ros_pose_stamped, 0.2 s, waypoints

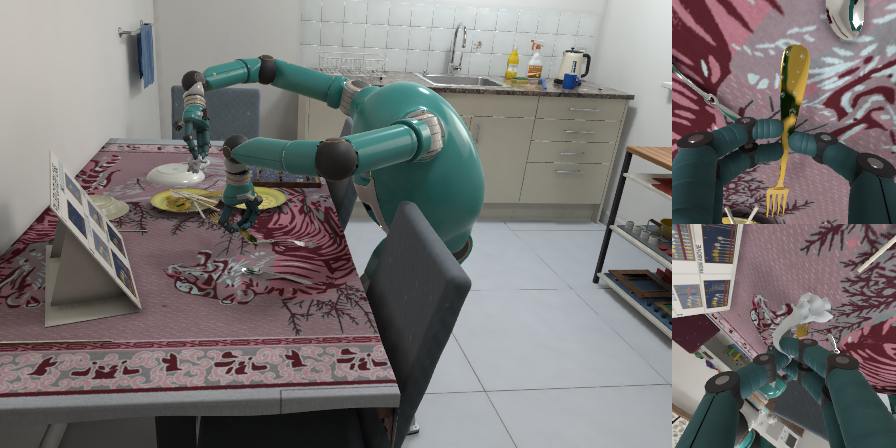R 611 -80 225, 5 66 -75, -65 -55 -52, 0, tips 0 -4 145, 12 4 147, -12 3 148. L 524 126 75, -4 -15 -99, 86 49 -11, 3, tips 0 12 130, 12 -9 131, -12 -7 131. Base. Camera 744 1533 690, -30 -87 -38, -95 31 6
right_pose: {position: {x: 0.6115, y: -0.0796, z: 0.2248}, orientation: {x: -0.873, y: 0.335, z: 0.102, w: 0.339}}
right_gripper: {position: 0.0000}
right_thumb: {thumb_x: 0.0000, thumb_y: -0.0044, thumb_z: 0.1453}
right_index: {index_x: 0.0115, index_y: 0.0036, index_z: 0.1467}
right_middle: {middle_x: -0.0115, middle_y: 0.0033, middle_z: 0.1482}
left_pose: {position: {x: 0.5241, y: 0.1260, z: 0.0750}, orientation: {x: 0.499, y: 0.863, z: -0.075, w: 0.020}}
left_gripper: {position: 0.0034}
left_thumb: {thumb_x: 0.0000, thumb_y: 0.0124, thumb_z: 0.1304}
left_index: {index_x: 0.0115, index_y: -0.0086, index_z: 0.1312}
left_middle: {middle_x: -0.0115, middle_y: -0.0075, middle_z: 0.1311}
base: {forward: 0.0000, left: 0.0000, turn_left: 0.000}

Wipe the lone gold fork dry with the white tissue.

right_pose: {position: {x: 0.6114, y: -0.0796, z: 0.2248}, orientation: {x: -0.873, y: 0.335, z: 0.102, w: 0.339}}
right_thumb: {thumb_x: 0.0000, thumb_y: 0.0080, thumb_z: 0.1391}
right_index: {index_x: 0.0115, index_y: -0.0069, index_z: 0.1416}
right_middle: {middle_x: -0.0115, middle_y: -0.0105, middle_z: 0.1414}
left_pose: {position: {x: 0.5289, y: 0.1382, z: 0.0486}, orientation: {x: 0.364, y: 0.930, z: -0.014, w: 0.046}}
left_gripper: {position: 0.0004}
left_thumb: {thumb_x: 0.0000, thumb_y: 0.0080, thumb_z: 0.1280}
left_index: {index_x: 0.0115, index_y: -0.0051, index_z: 0.1296}
left_middle: {middle_x: -0.0115, middle_y: -0.0026, middle_z: 0.1274}
